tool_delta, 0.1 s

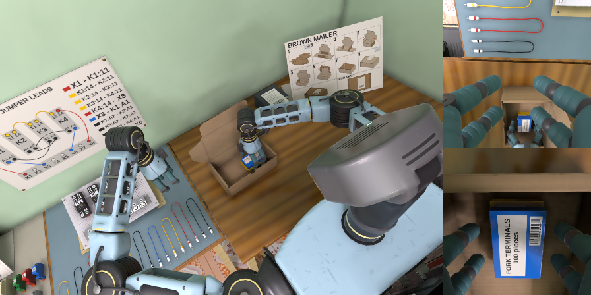R -29 852 585, 0 100 0, 54 0 -84, 72, tips 19 -45 131, 19 44 131, -19 44 131, -19 -44 131. L -283 637 390, 11 99 7, -53 0 85, 30, tips 19 23 131, 19 -23 131, -19 -23 131, -19 23 130. Base. Camera 888, -14 79 60, 98 18 0

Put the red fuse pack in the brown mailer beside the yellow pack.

R505502457500500501501t500500500i500501500m500500500r500499500 L500500500i500500500m500500500r500500500
